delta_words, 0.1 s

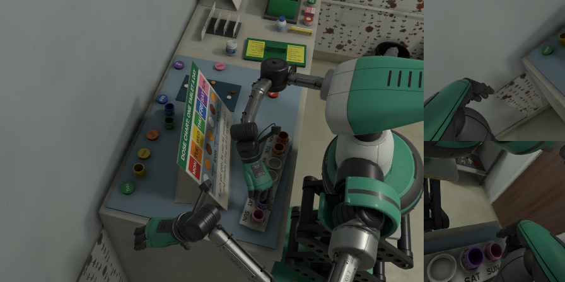R 173 1071 619, 0 100 0, 45 0 -89, 70, tips 15 -12 123, 15 103 125, 6 43 75, -10 40 66, -21 39 60. L -97 960 412, 0 100 0, 97 0 -25, 96, tips 15 12 123, 21 -106 124, 4 -106 125, -13 -107 122, -28 -104 102. Base. Camera 1172, 2 79 61, 100 -2 0

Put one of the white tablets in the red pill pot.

R left 8 up 6 away 31 cw 5 close 16t500512501i500488501m500500500r500500499l500500500 L right 0 B500500500
